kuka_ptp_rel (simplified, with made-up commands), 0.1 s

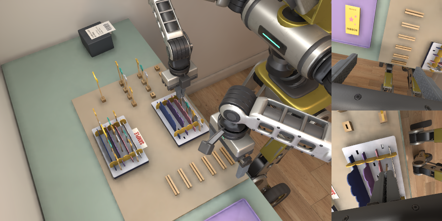R joints 109 37 -113 121 -82 73 -10, 354 -119 94, -1 0 -100, -100 0 1, 3. L joints 118 50 -102 109 -70 93 -124, 404 207 221, 0 0 -100, -2 -100 0, 110. Torso joints 379. Base. Camera 684 481 920, -24 -55 -80, -88 47 -6

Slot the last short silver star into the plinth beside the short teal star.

R: PTP_REL {A1 0.01, A2 0.21, A3 -0.10, A4 0.83, A5 -0.34, A6 -0.11, A7 0.67}
R: GRIP(0.0)
L: PTP_REL {A1 0.04, A2 0.06, A3 0.02, A4 0.09, A5 0.01, A6 0.01, A7 0.04}
